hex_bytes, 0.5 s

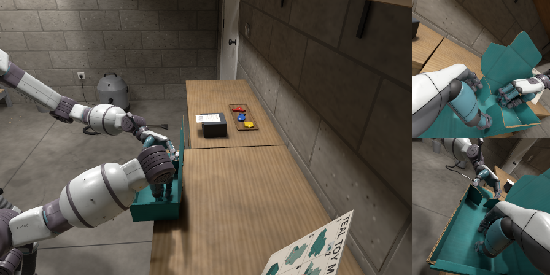R -146 685 738, -3 100 -2, 10 2 99, 26, tips 21 35 153, 30 81 154, 6 81 154. L -178 662 910, 8 37 -92, -100 0 -9, 78, tips 22 -7 153, 30 -105 154, 6 -107 155. Base. Camera 1568, 1 51 86, 100 -1 0

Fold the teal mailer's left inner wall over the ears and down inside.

800800800800800800BE38008008007FF7EC8048008008007AE8B65BA8AF4E08F75F480082C8017FF7D38008007E37FD800800800
